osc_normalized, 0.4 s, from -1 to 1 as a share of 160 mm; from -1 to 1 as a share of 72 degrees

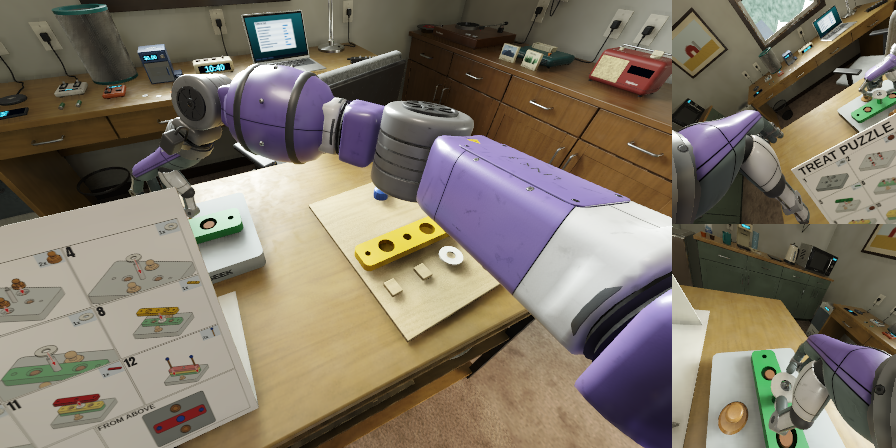R 629 59 99, -18 17 -97, 66 75 1, 24, tips 16 20 106, 16 73 108, 6 45 64, -10 42 57. L 453 398 348, 0 0 -100, -100 0 0, 96, tips 15 12 123, 21 -106 124, 4 -106 125, -13 -107 122. Base. Head -27 45. Camera 179 -37 439, 62 -32 -71, -46 -89 0

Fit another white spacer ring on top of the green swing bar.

[-0.001, -0.001, -0.016, 0.000, 0.000, 0.000, 0.82, 0.000, 0.000, 0.000, 0.000, 0.000, 0.000, 0.000, 0.000, 0.000, 0.000, 0.000, 0.000, 0.000, 0.000, 0.000, 0.000, 0.000, 0.000, -1.00, 0.000, 0.000, 0.000, 0.000, 0.000, 0.000, 0.000, 0.000, 0.000, 0.000, 0.000, 0.000, 0.000, 0.000, 0.000, 0.000, 0.000]
